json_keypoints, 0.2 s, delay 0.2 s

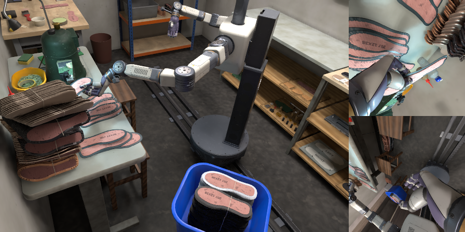R 534 -114 922, -42 91 2, 12 7 -99, 47, tips 15 15 124, 21 77 125, 5 77 125, -12 79 122, -27 80 109. L 581 748 915, 83 56 3, 6 -15 99, 0, tips 16 -35 124, 22 -50 126, 4 -51 124, -13 -46 121, -28 -49 109. Base. Camera -275 1541 1706, 31 -69 -65, -89 -45 6
{"right": {"points": [583.8, -223.1, 919.6, 530.0, -116.5, 955.0, 537.8, -111.5, 888.7], "thumb": [15.0, 15.4, 124.1], "index": [20.8, 77.3, 125.2], "middle": [4.5, 77.3, 125.1], "ring": [-12.3, 78.5, 121.8], "little": [-27.2, 80.3, 109.2]}, "left": {"points": [482.0, 680.2, 910.7, 581.7, 746.4, 924.7, 580.4, 749.4, 904.7], "thumb": [15.8, -35.1, 124.3], "index": [21.9, -49.9, 125.5], "middle": [4.2, -51.0, 123.7], "ring": [-12.8, -46.5, 121.1], "little": [-27.6, -49.1, 109.1]}, "base": [0.0, 0.0, 0.000]}

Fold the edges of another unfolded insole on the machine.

{"right": {"points": [583.8, -223.1, 919.6, 530.0, -116.5, 955.2, 537.8, -111.5, 888.6], "thumb": [15.0, 15.2, 124.0], "index": [20.8, 77.4, 125.2], "middle": [4.6, 77.5, 125.1], "ring": [-12.7, 77.8, 121.3], "little": [-27.1, 80.4, 109.1]}, "left": {"points": [495.9, 693.6, 910.0, 594.5, 761.2, 924.8, 593.4, 764.0, 904.8], "thumb": [15.8, -47.1, 120.3], "index": [19.9, -38.9, 120.5], "middle": [4.2, -51.3, 124.0], "ring": [-12.0, -44.7, 120.5], "little": [-27.0, -48.9, 108.9]}, "base": [0.1, -0.1, 0.000]}
